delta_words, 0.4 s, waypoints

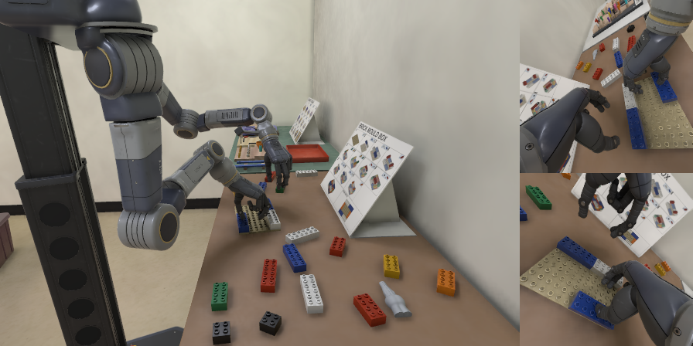R -40 426 852, 0 100 1, 99 0 14, 39, tips 15 20 124, 24 74 125, 7 74 126, -10 41 66, -21 40 59. L 40 357 959, 0 100 1, -47 -1 88, 58, tips 15 -10 125, 24 -84 125, 6 -83 125, -10 -41 66, -22 -40 59. Base. Camera 465, -1 32 95, 100 3 0

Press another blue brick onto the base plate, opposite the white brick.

R down 18 near 1 tipnear 1 cw 1 close 1t501500501i500500500m500500500r500500500l500499501 L right 1 tipaway 0 open 1t500500500i500500500m500500500r500500500l500500500 B500500500
